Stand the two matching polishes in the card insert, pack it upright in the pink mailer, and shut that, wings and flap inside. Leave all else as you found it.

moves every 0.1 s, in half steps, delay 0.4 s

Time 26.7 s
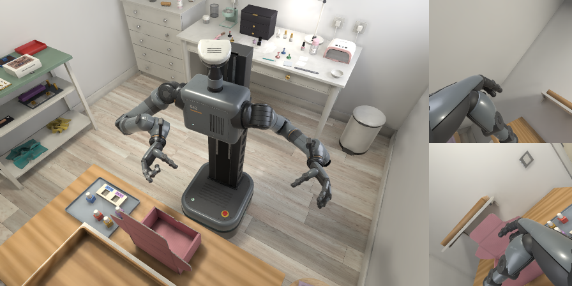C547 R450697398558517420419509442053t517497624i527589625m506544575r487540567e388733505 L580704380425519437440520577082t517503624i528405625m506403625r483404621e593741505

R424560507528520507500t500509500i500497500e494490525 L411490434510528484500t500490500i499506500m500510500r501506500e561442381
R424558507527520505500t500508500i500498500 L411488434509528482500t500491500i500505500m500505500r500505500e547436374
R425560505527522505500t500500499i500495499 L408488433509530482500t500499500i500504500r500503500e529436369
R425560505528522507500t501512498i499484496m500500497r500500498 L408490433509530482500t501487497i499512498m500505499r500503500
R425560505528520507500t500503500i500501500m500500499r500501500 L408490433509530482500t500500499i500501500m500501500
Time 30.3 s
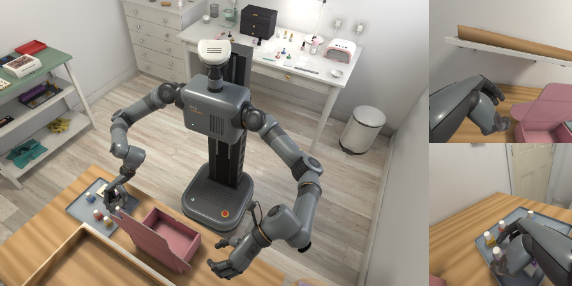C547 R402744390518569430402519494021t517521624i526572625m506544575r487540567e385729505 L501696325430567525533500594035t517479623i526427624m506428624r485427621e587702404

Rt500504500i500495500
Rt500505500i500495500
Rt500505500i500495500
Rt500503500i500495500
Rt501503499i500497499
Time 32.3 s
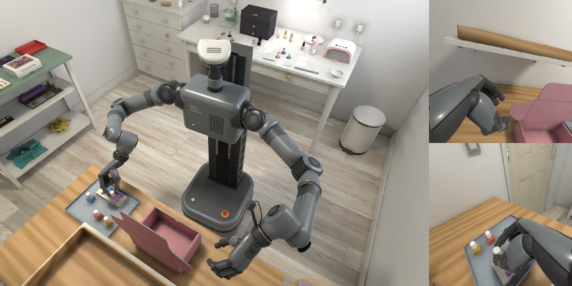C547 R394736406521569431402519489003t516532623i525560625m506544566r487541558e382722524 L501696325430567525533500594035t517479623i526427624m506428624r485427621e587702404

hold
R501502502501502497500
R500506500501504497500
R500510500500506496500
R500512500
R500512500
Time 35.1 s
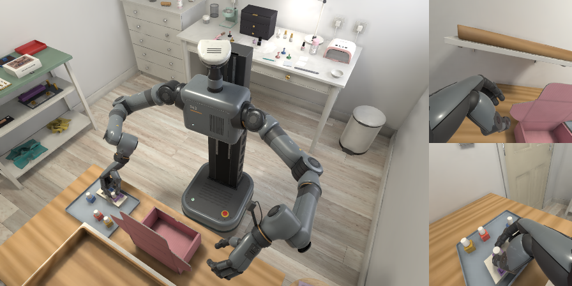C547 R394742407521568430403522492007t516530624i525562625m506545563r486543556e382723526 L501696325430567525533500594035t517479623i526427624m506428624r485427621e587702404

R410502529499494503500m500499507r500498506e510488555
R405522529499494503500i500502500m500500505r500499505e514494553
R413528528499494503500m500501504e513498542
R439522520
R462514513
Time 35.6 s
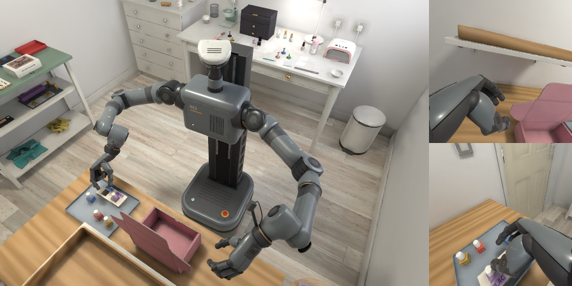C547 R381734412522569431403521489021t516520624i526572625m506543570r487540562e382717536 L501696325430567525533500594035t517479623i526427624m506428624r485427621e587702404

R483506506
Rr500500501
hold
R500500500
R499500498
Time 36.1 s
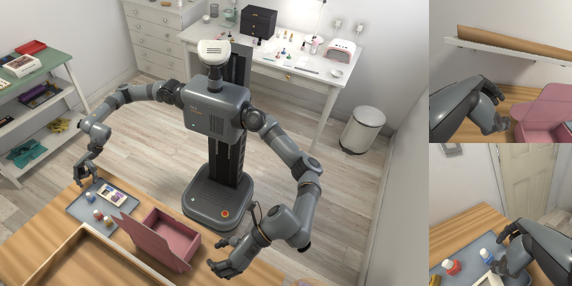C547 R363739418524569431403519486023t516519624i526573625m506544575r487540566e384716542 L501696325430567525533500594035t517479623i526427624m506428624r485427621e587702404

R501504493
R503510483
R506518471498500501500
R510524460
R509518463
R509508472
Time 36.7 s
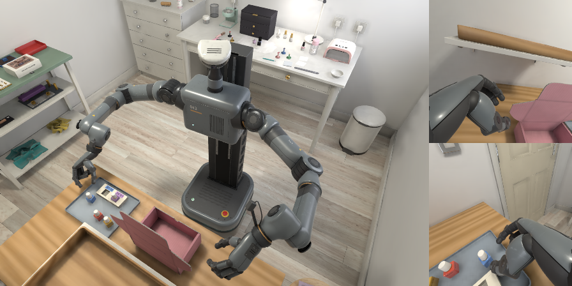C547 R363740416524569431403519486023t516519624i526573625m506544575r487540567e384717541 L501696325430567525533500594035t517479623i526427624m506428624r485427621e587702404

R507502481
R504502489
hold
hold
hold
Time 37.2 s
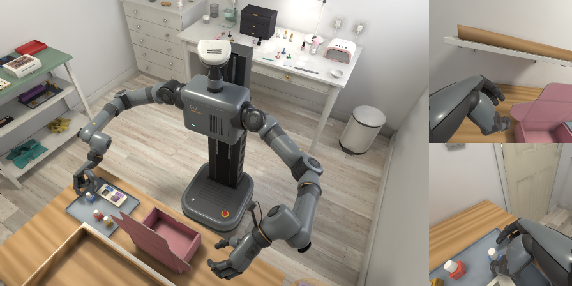C547 R366744408524568431403519485023t516519624i526573625m506544575r487540567e383721533 L501696325430567525533500594035t517479623i526427624m506428624r485427621e587702404

R504498498
R505498496
hold
R502498499
hold
hold
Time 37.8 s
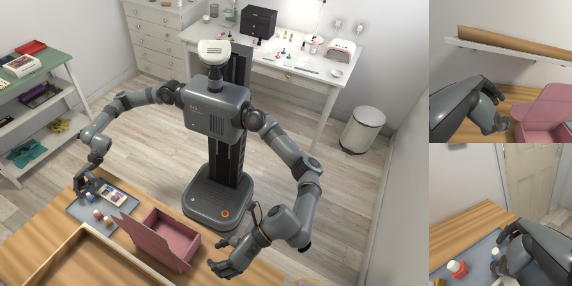C547 R366744406524568431403519485023t516519624i526573625m506544575r487540567e383721532 L501696325430567525533500594035t517479623i526427624m506428624r485427621e587702404

Rt501503500i500498500
Rt501505500i500496500
Rt500505500i499496500
Rt500504500i500496500
Rt500504500i500496500
Rt500504500i500496500
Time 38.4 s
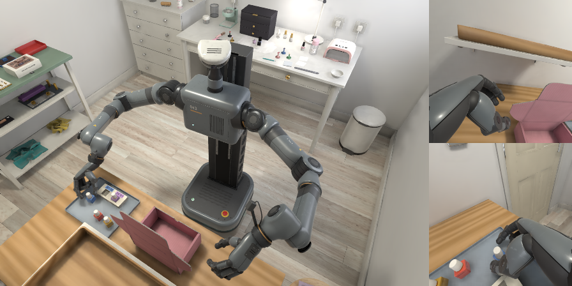C547 R367744406524568431403519485019t517522624i526571625m506544575r487540567e383721532 L501696325430567525533500594035t517479623i526427624m506428624r485427621e587702404

Rt500504500i500496500
Rt500504500i500495500
Rt500504500i500495500
Rt500504500i500495500
Rt500502500i500495500
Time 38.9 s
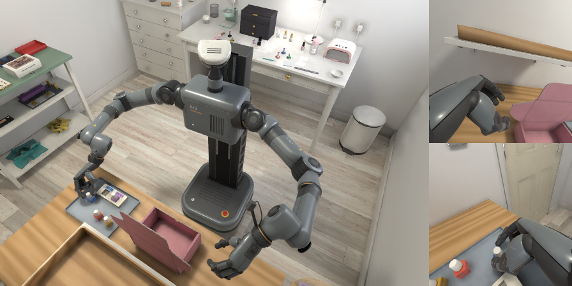C547 R367744406524568431403519485010t517528624i525565625m506544575r487540567e383721532 L501696325430567525533500594035t517479623i526427624m506428624r485427621e587702404

Rt500502499i500497499
Rt501507498i500494498m500500498r500501498
Rt501511497i499491496m500500497r500500497
R500498500m500500497r500500497
R500490500t501511497i499490496m500500497r500500497
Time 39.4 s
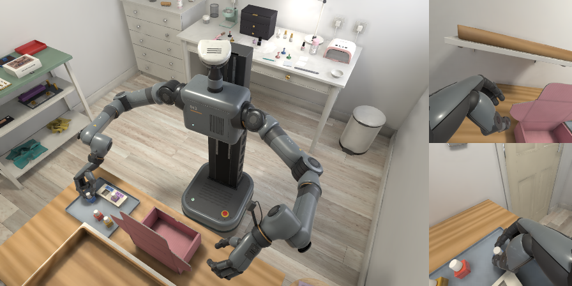C547 R367744406524568431403519485005t517530624i525560625m506544575r487540567e383721532 L501696325430567525533500594035t517479623i526427624m506428624r485427621e587702404

R503476501501502502500t502511497i499491497m500500497r500500497
R518462509501508502500m500500497r500500497
R538458520502514499500m500500497r500500497
R563474530502522499500e499496503
R574492536500528500500i499490497m500500497r500501497e504508498
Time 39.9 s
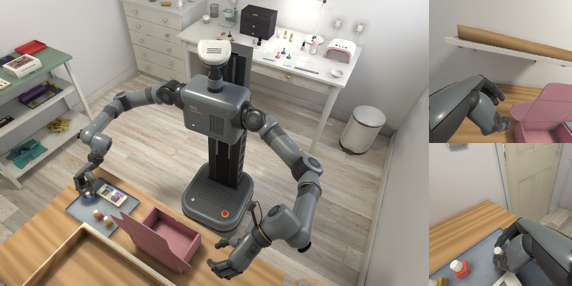C547 R367742406523569431403518486003t516532623i525559624m506544570r487540562e382720531 L501696325430567525533500594035t517479623i526427624m506428624r485427621e587702404

R554506525500520500500
R525512510500508500500m500500497r500501498
R508510503
hold
R500500500t503510497m500501499r500501499
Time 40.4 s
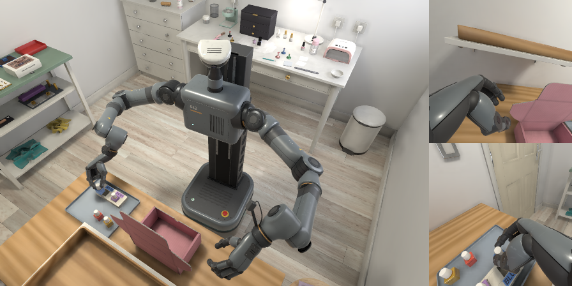C547 R380736413510569428402518504003t516532623i525559625m506544566r487541558e382719532 L501696325430567525533500594035t517479623i526427624m506428624r485427621e587702404

hold
R500500500502502499500
R500506500501506497500
R500510500502508495500
R500510500
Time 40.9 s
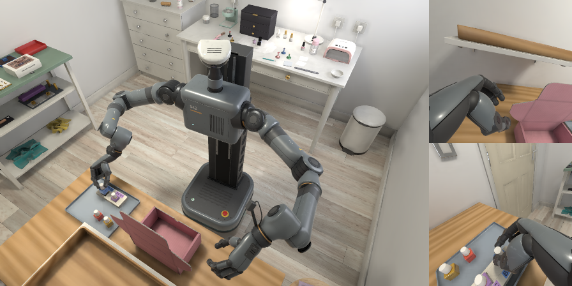C547 R381738413509569428402518505003t516532623i525559625m506545563r486542556e382720532 L501696325430567525533500594035t517479623i526427624m506428624r485427621e587702404

R500510500
R500512500
R501512502
R501512502
R500512500
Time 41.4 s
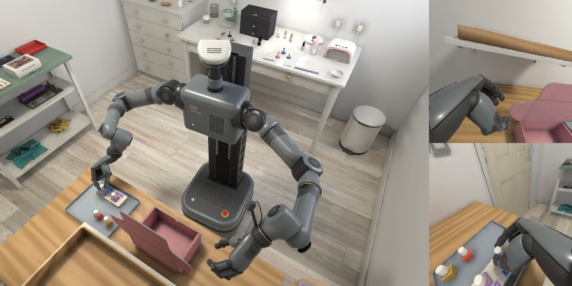C547 R381740413508570429403521509003t516532623i525559625m506545563r486542556e382721530 L501696325430567525533500594035t517479623i526427624m506428624r485427621e587702404

R500512500
R500510500
R500508500
R500500500
hold
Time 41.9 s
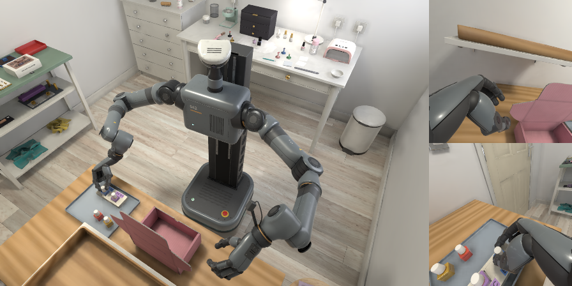C547 R381743413508570429403521509003t516532623i525559625m506545563r486542556e383722531 L501696325430567525533500594035t517479623i526427624m506428624r485427621e587702404

hold
hold
hold
hold
R498498501t502506499i499494498
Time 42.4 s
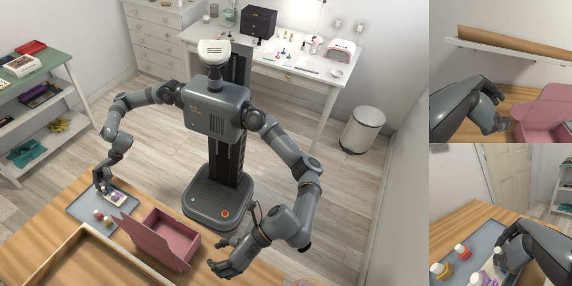C547 R381743413508570429403521509003t516532623i525559625m506545563r486542556e383722531 L501696325430567525533500594035t517479623i526427624m506428624r485427621e587702404

Rt500501500i500499500
R501496502t500499500i500501500
R502492504t500499500i500502500
R501482506t500498500i500502500
R499474507503496501500t500498500i500502500
R502466504507486506500t501493500i501508500m500499503r500499503
R504462498513478509500t501490500i501511500m500499507r500498506
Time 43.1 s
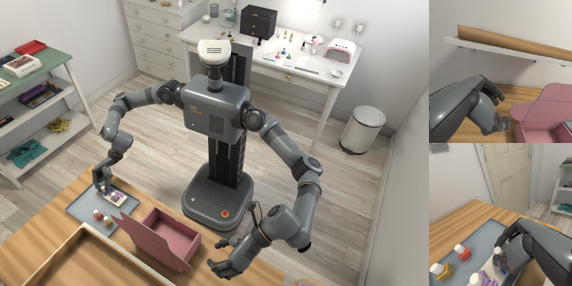C547 R381743413508570429403521509006t516530623i525561625m506545563r486542556e383721531 L501696325430567525533500594035t517479623i526427624m506428624r485427621e587702404

R505466496517472512500m500498507r500498507
R506472493518470514500t500496500m500500507r500499506
R506482493518470514500m500500505r500500504
R506488493517470512500r500500503
R506492493517470512500
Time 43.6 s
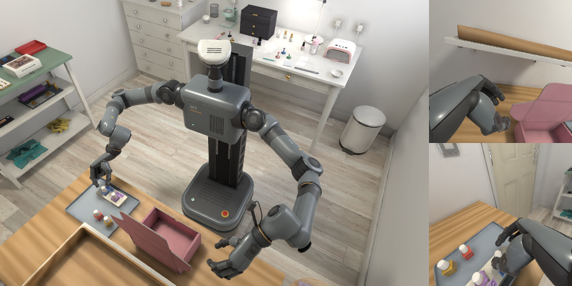C547 R382734414514576437401515496020t517521623i526572625m506544569r487540562e380714531 L501696325430567525533500594035t517479623i526427624m506428624r485427621e587702404

R506496490515470513500m500500501e496492486
R506500490515470513500e497498488
R507502492517470512500
R506502493518472514500
R506502493518472514500
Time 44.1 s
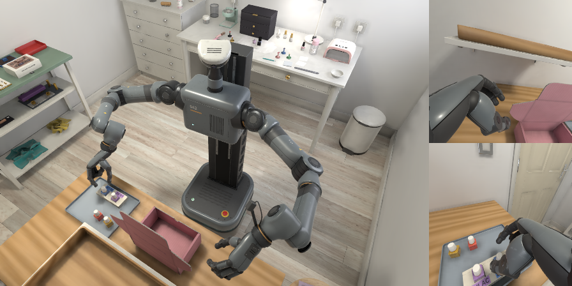C547 R384732413519586453404506472022t517520623i526573625m506543574r487540566e378709528 L501696325430567525533500594035t517479623i526427624m506428624r485427621e587702404

R507504492517470512500
R507504492517470512500
R507506492517470512500
R507506492517470512500
R509506491517470512500
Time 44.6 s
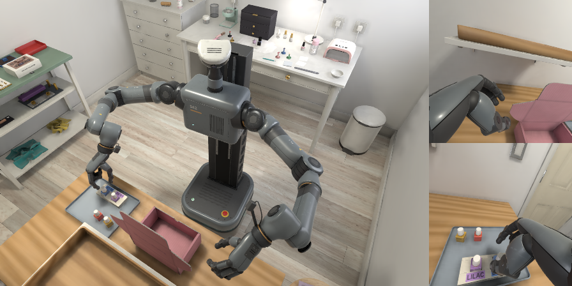C547 R386732411518594472415501447022t517520623i526573625m506543575r487540567e377707523 L501696325430567525533500594035t517479623i526427624m506428624r485427621e587701404

R509504491516472515500
R507506492515472513500
R508506494514474511500
R506504495511482508500
R503502496507488506500
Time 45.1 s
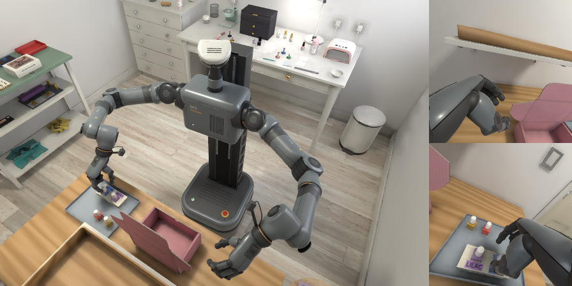C547 R388734410512599492433502426022t517520623i526573625m506543575r487540567e376706517 L501696325430567525533500594035t517479623i526427624m506428624r485427621e587701404

R502502499
hold
hold
hold
Rt500499500i500502500m500500501
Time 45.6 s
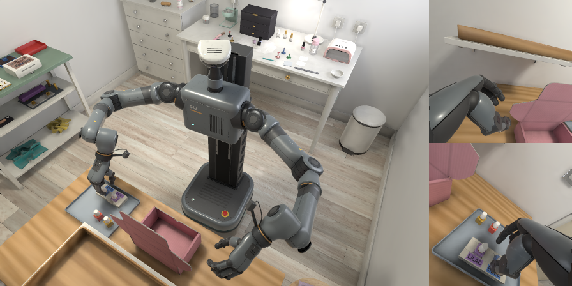C547 R389735409504600504447505415022t517520623i526573625m506543575r487540567e376705513 L501696325430567525533500594035t517479623i526427624m506428624r485427621e587701404

Rt500492501i501510501m500501511r500499505
Rt500481501i502521501m500512532r500503526
Rt500474499i502524499m500540545r498529550
Rt500476497i502521497m500559535r496557547
Ri501513497m500550515r495557525
Rm500524501r497533505
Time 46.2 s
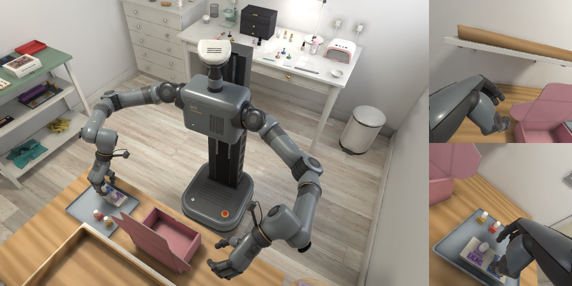C547 R389735409504600503447505415037t517511625i527585627m506545590r487539576e376705513 L501696325430567525533500594035t517479623i526427624m506428624r485427621e587702404

Rm500509499r499516498
Rr499509498
hold
hold
Rr500501500
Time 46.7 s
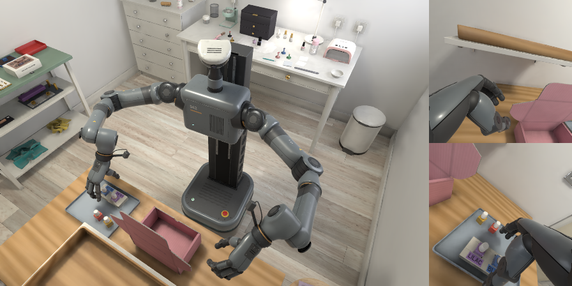C547 R389735409504600503447505415096t517488622i529607623m506605624r483601622e376705513 L501696325430567525533500594035t517479623i526427624m506428624r485427621e587702404

R500502500t500511502i500496501m500495500r500495500
R502506499500498500500t500517502i499490501m500489500r501489500
R504516498501498502500t500517501i499488501m500487500r501488500
R505528497501496502500t500506500i499487500m500487500r501488500
R505534497501496502500t500501500i499493500m500499500r501494500
R502534499t500507500m500497500r501494500
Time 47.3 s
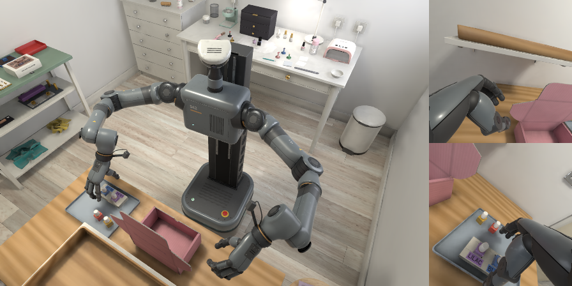C547 R389736409504600503448505415088t517497623i529601625m506601624r483601621e376706513 L501696325430567525533500594035t517479623i526427624m506428624r485427621e587702404

R500530500t500503500i500498500r500499500
R500528500i500497500m500495500r500497500e504516503
R500528500t500501500i500498500m500499500
R501524502t500499500i500498500m500497500
R500518500i500499500
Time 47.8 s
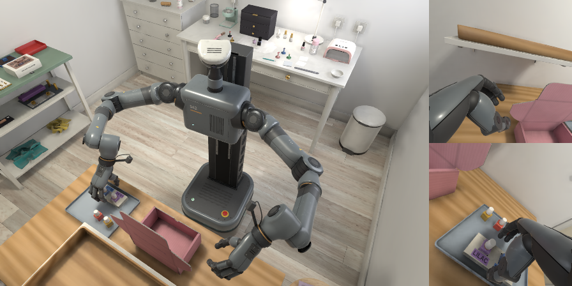C547 R390744408503600504450505414065t517508624i527589625m506591624r484589621e377708513 L501696325430567525533500594035t517479623i526427624m506428624r485427621e587702404

R500512500
hold
R500502500
hold
hold
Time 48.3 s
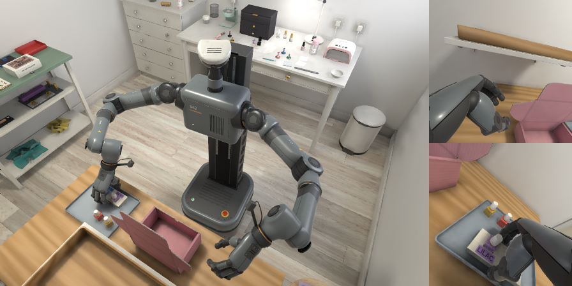C547 R390750408502600504450505414063t517507624i527586625m506587624r484587621e377711514 L501696325430567525533500594035t517479623i526427624m506428624r485427621e587702404

Rt500505500i500495500m500496500r500495500
Rt500510500i499490500m500490500r501490500
Rt500503500i500499500m500499500r501494500
Rt501506500i500498500m500499500r500496500
Rt501510500i500496500r500499500
Rm500498500
R500496500t501511499i500494500m500497500r500498500
R500482500t501511499
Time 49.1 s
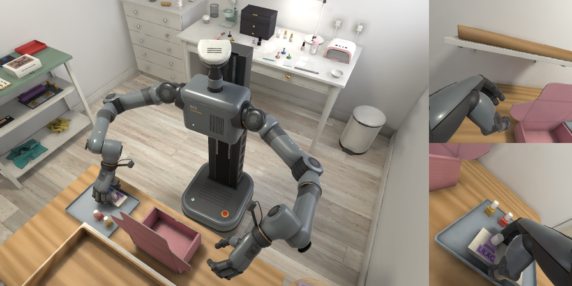C547 R390750408503600504450505414054t517511624i527581625m506582624r484580621e377711514 L501696325430567525533500594035t517479623i526427624m506428624r485427621e587702404

R500462500
R502436499
R512422492t500511499
R529424477
R551436463
R571456449e513504414
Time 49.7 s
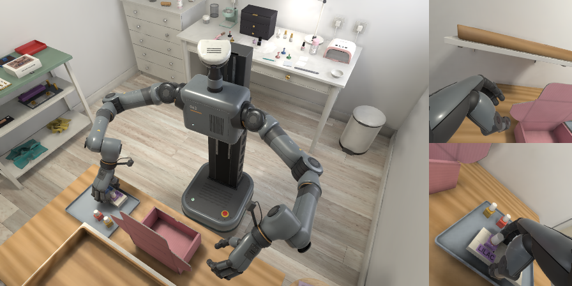C547 R390745408503600504449505414052t517513624i527581625m506581625r484580621e377708513 L501696325430567525533500594035t517479623i526427624m506428624r485427621e587702404

R583474441
R586482439
R588482438
R586486439
R586490439499500498500e546498414
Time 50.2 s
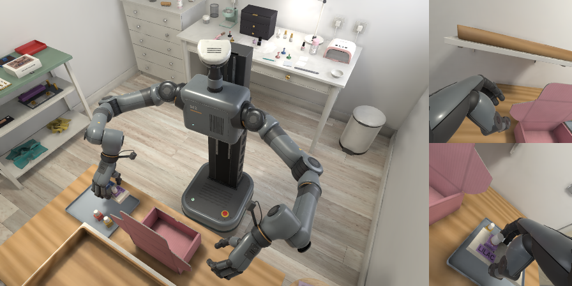C547 R403728399503600504450505414052t517513624i527581625m506581625r484580621e379706494 L501696325430567525533500594035t517479623i526427624m506428624r485427621e587701404

R587492437e553496415
R587496437e557492420
R586498439e561488427
R586498439e567488431
R586500439
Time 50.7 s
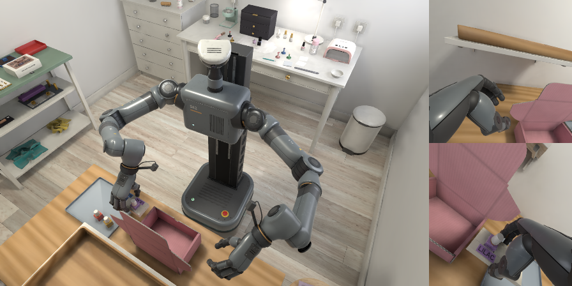C547 R426725383503600505450506414052t517513624i527581625m506581625r484580621e390704470 L501696325430567525533500594035t517479623i526427624m506428624r485427621e587701404

R576506442
R556512449
R538518462
R521514475
R511508486
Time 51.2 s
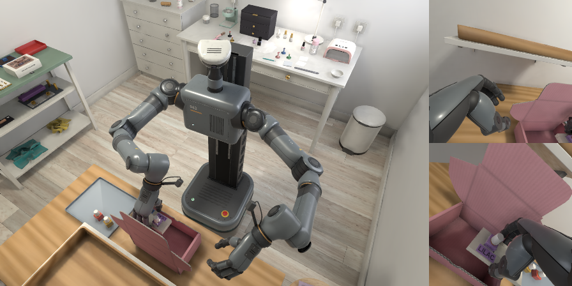C547 R450725366503600505450506414052t517513624i527581625m506581625r484580621e408700452 L501696325430567525533500594035t517479623i526427624m506428624r485427621e587702404

hold
hold
hold
hold
R503508501498500501500
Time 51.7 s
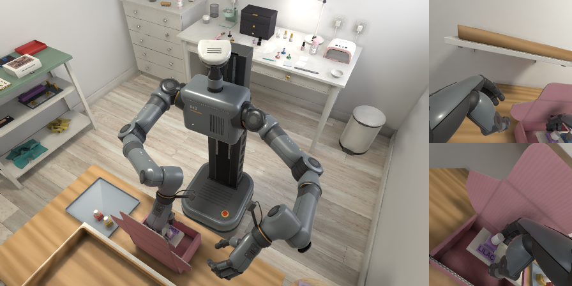C547 R458728358503600505450506414052t517513624i527581625m506581625r484580621e415699448 L501696325430567525533500594035t517479623i526427624m506428624r485427621e587702404

R504522505
R504544505501498502500e502528504
R504564503
R504578503501500502500
R501574502
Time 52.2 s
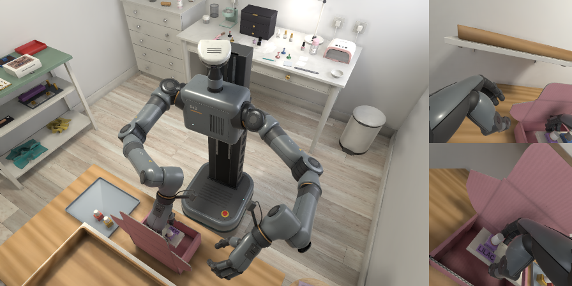C547 R458730358502600504450505414052t517513624i527581625m506581625r484580621e414701448 L501696325430567525533500594035t517479623i526427624m506428624r485427621e587702404

R499552503
R498528501
R498512501
R500508500
hold
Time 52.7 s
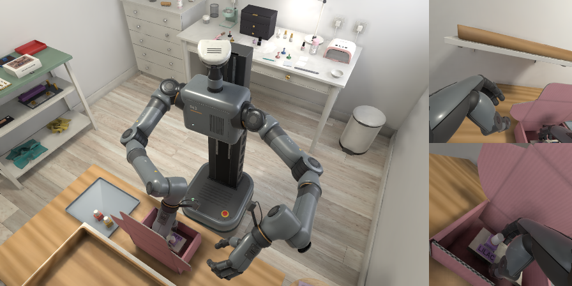C547 R459748359501600505450505413052t517513624i527581625m506581625r484580621e415709450 L501696325430567525533500594035t517479623i526427624m506428624r485427621e587702404

hold
Rt500508499i500495499r500498500
R500498500t500503500i500498500m500499500r500499500
R501488502t500499500i500501500m500501500r500501500
R501474502t500499500i500502500m500502500r500502500
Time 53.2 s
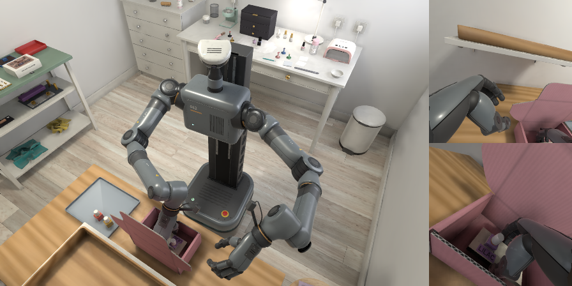C547 R459750359501600505450504414052t516512624i527581625m506581625r484581621e415710450 L501696325430567525533500594035t517479623i526427624m506428624r485427621e587702404

R501448502t500499500i500502500m500502500r500502500e500484496
R503424501498498501500t500497500i500503500m500503500r500504500e501474493
R507404501490492502500t500496500i500503500m500504500r500505500e495464494
R511394499484488503500i500503500m500503500e487460500
R515398499478482504500e482466504
R517410499472478507500e481474507
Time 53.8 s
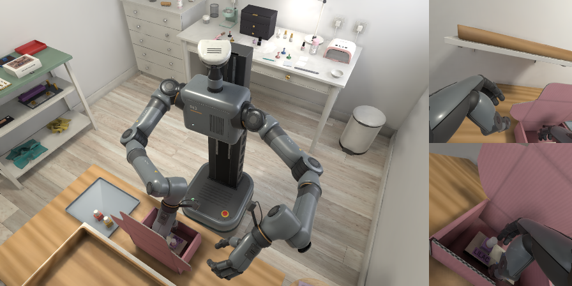C547 R459740359501600504451504413057t516510624i527584625m506584625r484583621e414706449 L501696325430567525533500594035t517479623i526427624m506428624r485427621e587702404

R517418499470476507500e478480510
R516420497470478507500e477482513 L498500501
R515420495470478507500e479486512 L493502499501500502500
R514420493470476507500 L484502499
R509420487470476507500 L470506497500502504500
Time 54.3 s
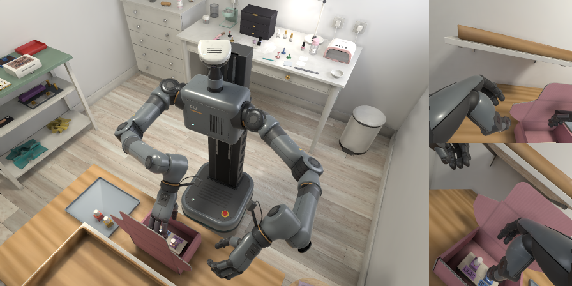C547 R463714358497598482466482408062t516508624i527586625m506587625r484587621e410698450 L501696325430567525533500594035t517479623i526427624m506428624r485427621e587702404

R504418480470476507500 L456504496502504508500
R496420469470478507500 L450508497502504510500
R486430456474480506500e495496503 L450508497502502510500
R477456447482488504500 L454508495500502509500
R474484446492494502500 L456506496502502508500
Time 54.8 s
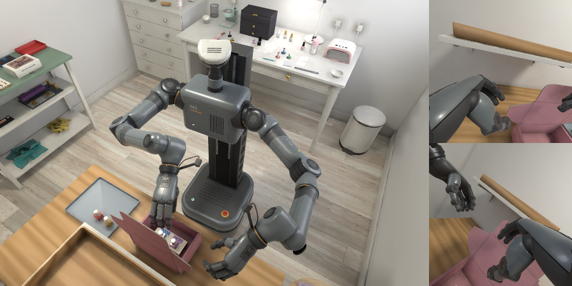C547 R466692354497589455489455411062t516508624i527586625m506587625r484587621e405693453 L495697325428564527535500594035t517479623i526427624m506428624r485427621e583703402

R477498456 L468504497501502506500
R484504470 L482502500
R494502487 L492502502
R499500498 L498500501501500502500
hold
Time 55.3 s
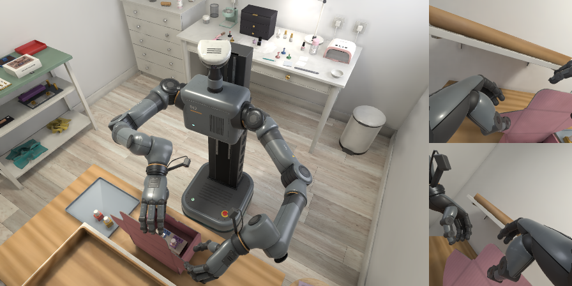C547 R461682341500583444499444417063t516507624i527586625m506587625r484587621e406691452 L483698324424558529537501593035t517479623i526427624m506428624r485427621e576707399

hold
R498502501 L489506505t500497500i500502500m500502500r500503500
R499504498 L478514510t500495500i500504500m500504500r500505500
R499510498 L468524513t500495500r500505500
R499516498 L462528513t500496500i500504500m500504500r500505500
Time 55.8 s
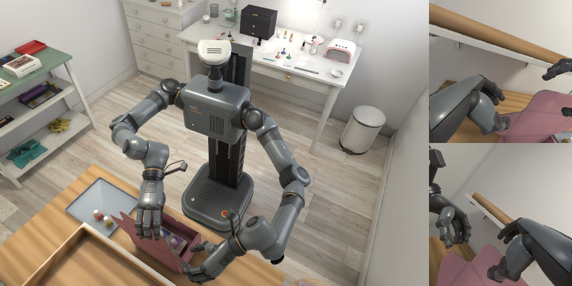C547 R460682339500582443499443418063t516507624i527586625m506587625r484587621e407691452 L482699324423557529537502593035t517479623i526427624m506428624r485427621e575708398

R497520499 L460528514t500496500i500504500m500504500r500505500
R497522499 L463526515t500496500m500504500r500505500
R497522499500502500500 L470520512498500501500i500504500m500504500r500505500
R499522498 L482512509t500496500i500504500m500504500r500505500
R500516500 L493506503t500496500i500504500m500504500r500505500
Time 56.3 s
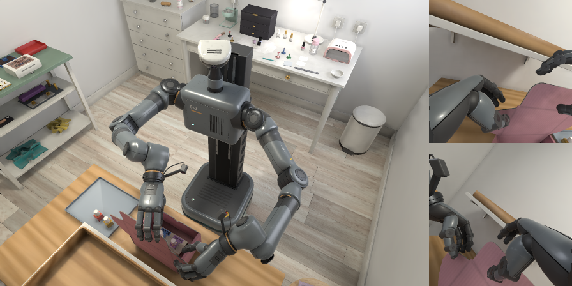C547 R460685339500582443499443418063t516507624i527586625m506587625r484587621e407692452 L474705327423557530537501593024t517473623i525433624m506433624r486434621e574710398

R502510504 Lt500496500i500504500m500504500r500505500
R502504504 Lt500496500i500504500m500504500r500506500
R502500504 Lt500496500i500504500m500504500r500506500
Lt500496500i500504500m500504500r500505500
R505500506 L501500502t500501500i500504500m500504500r500500499
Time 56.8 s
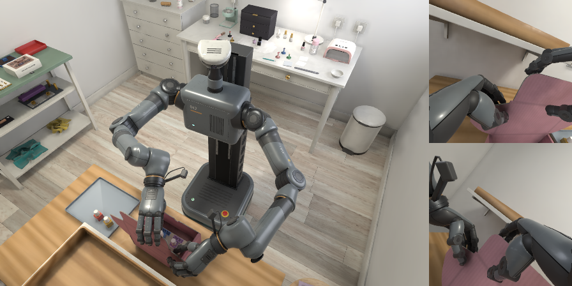C547 R459690339500582443498443418063t516507624i527586625m506587625r484587621e406694453 L469708328423557529537502593011t517467623i525439624m506440624r487443621e572712398

R516502524e495512504 L503502505496500502500t500501500i500504500m500504500
R527504543 L504504509491500504500i500505500m500505500
R531508552 L505504511490500507500t500496499i500501500m500499500
R531514552 L507504510492500506500t501489497i500503498m500500499
R527524543i500499500 L503504507494500505500t502483495i500505497m500501498r500501500
